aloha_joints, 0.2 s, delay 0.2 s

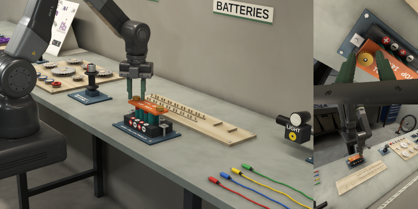R joints 0 35 101 0 44 139, 481 -62 107, -1 0 -100, 66 -75 -1, 33. Torso joints 503. Camera -531 -1463 693, 58 74 -34, 79 -62 1
[-0.008, 0.611, 1.761, 0.000, 0.776, 2.427, 0.30, 0.503]

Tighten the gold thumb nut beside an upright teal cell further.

[-0.008, 0.510, 1.718, 0.000, 0.921, 2.428, 0.64, 0.503]
